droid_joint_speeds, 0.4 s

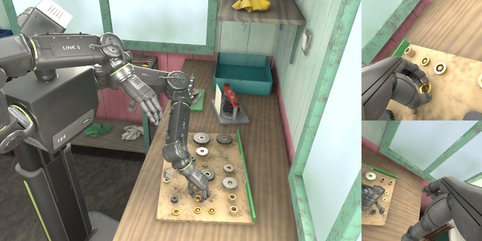R joints 153 17 -113 109 110 -69 83, 425 7 416, 0 0 -100, 100 0 0, 81, tips 13 -10 103, 18 89 104, 3 90 105, -11 90 102, -24 88 86. L joints 80 34 -107 99 37 -62 89, 559 107 28, 0 0 -100, -100 -4 0, 17, tips 13 -24 104, 21 -54 105, 5 -54 105, -8 -34 53, -17 -33 48. Torso joints 750. Base. Camera 836 -567 883, -38 73 -57, 89 46 0

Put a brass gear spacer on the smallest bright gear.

[0.00, 0.00, 0.00, 0.00, 0.00, 0.00, 0.00, 0.00, 0.000, 0.000, 0.000, 0.000, 0.000, 0.000, 0.000, 0.000, 0.000, 0.000, 0.000, 0.000, 0.000, 0.000, 0.000, 0.08, 0.36, 0.02, 0.36, 0.01, -0.07, -0.04, 0.96, -0.003, 0.020, 0.012, 0.001, -0.011, 0.006, 0.002, -0.010, 0.006, 0.000, 0.000, -0.006, 0.000, 0.000, -0.007, 0.000, 0.000, 0.000, 0.000]
